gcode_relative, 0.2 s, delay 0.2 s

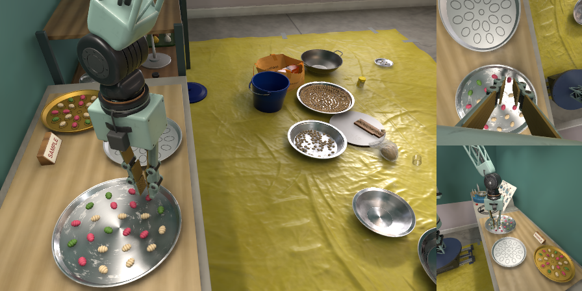R 465 648 67, 0 -1 -100, -39 -92 1, 22. Camera -53 538 658, 73 -8 -68, -11 -99 0

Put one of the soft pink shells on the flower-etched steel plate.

G91 G1 X-0.2 Y0.4 Z-8.0 A-0.1 B-0.1 C-2.0 S21.6
